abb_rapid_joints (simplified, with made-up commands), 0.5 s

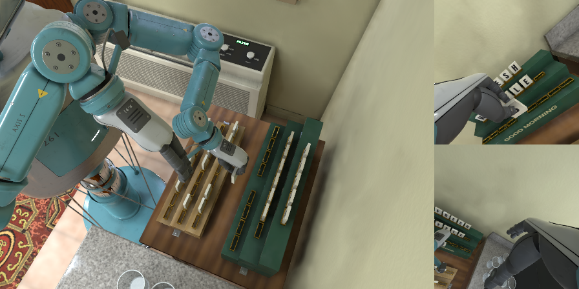R joints 116 -3 -60 70 65 -113 64, 466 38 636, 0 0 -100, 100 0 0, 96, tips 15 -12 123, 21 106 124, 4 106 125. L joints 61 44 -68 114 25 -91 80, 513 217 270, 11 4 -99, -94 -32 -12, 0, tips 15 -37 124, 17 -55 125, 7 -44 63. Torso joints 421. Base. Camera 699 -92 1148, -28 35 -89, 80 60 -2
T_ROB_R: MoveAbsJ [116.1,-2.7,-60.0,70.3,64.7,-112.7,64.2], v10, fine, tool0;
T_ROB_R: g_MoveTo 96.0;
T_ROB_R: Set_thumb [15.0,-12.0,123.1];
T_ROB_R: Set_index [21.2,105.6,124.3];
T_ROB_R: Set_middle [4.0,106.3,125.3];
T_ROB_L: MoveAbsJ [60.8,43.6,-68.0,114.1,25.2,-91.1,80.0], v10, fine, tool0;
T_ROB_L: g_MoveTo 0.0;
T_ROB_L: Set_thumb [15.2,-36.9,124.1];
T_ROB_L: Set_index [16.6,-54.9,125.3];
T_ROB_L: Set_middle [6.6,-44.3,62.8];
Set_torso [420.9];
Set_base [0.0,0.0,0.0];

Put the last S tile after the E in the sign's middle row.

T_ROB_R: MoveAbsJ [116.0,-2.7,-60.0,70.4,64.7,-112.7,64.2], v10, fine, tool0;
T_ROB_L: MoveAbsJ [70.7,24.7,-69.0,83.6,26.8,-84.0,71.7], v300, fine, tool0;
T_ROB_L: g_MoveTo 0.3;
T_ROB_L: Set_thumb [16.1,-47.6,120.4];
T_ROB_L: Set_index [17.7,-46.0,122.1];
T_ROB_L: Set_middle [6.6,-44.3,62.6];
Set_base [-0.1,-0.1,0.0];
